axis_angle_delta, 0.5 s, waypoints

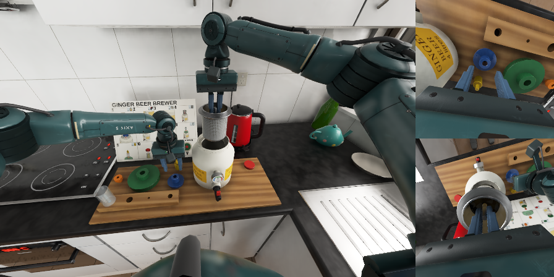R 517 -77 329, 0 0 -100, 1 100 0, 11. L 502 89 102, -1 1 -100, 0 100 1, 47. Base. Camera 116 -9 535, 79 -9 -61, -11 -99 0

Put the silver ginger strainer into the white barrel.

right position: 0.3 0.2 -8.4; rotation: -0.99 -0.12 -0.10 0.4; gripper: 0.6
left position: 0.0 0.0 0.0
base: 0.0 0.0 0.0
